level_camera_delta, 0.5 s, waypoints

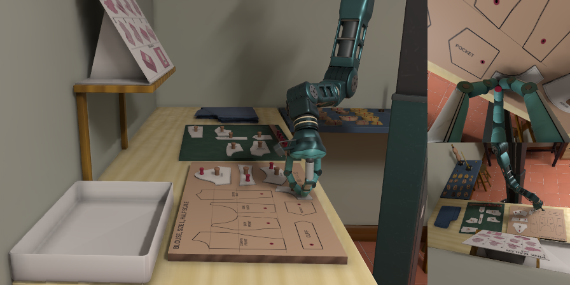R 233 418 1060, 0 100 -1, -5 1 100, 4, tips 0 -11 151, 8 5 150, -9 5 150. Base. Camera 455, 0 27 96, 100 0 0

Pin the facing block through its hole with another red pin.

R503521506501500499510t500520488i476485481m524486482 B500500500
